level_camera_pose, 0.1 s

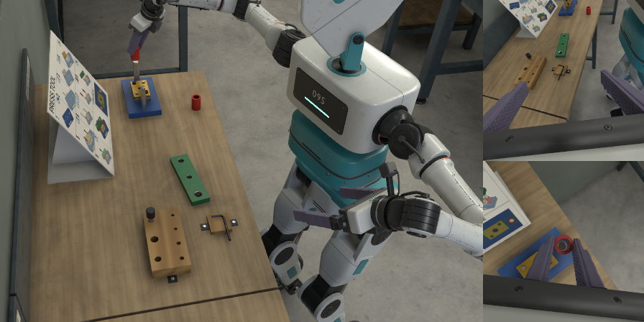R -298 1057 1695, -37 90 21, 48 0 87, 31. L 232 899 856, -53 57 63, 80 7 60, 128. Base. Camera 1220, 4 68 74, 100 -6 0
R426764674463590521548500587031 L558725464447557563580507560128 B500500500

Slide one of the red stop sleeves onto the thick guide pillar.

R426765674463590521549500587000
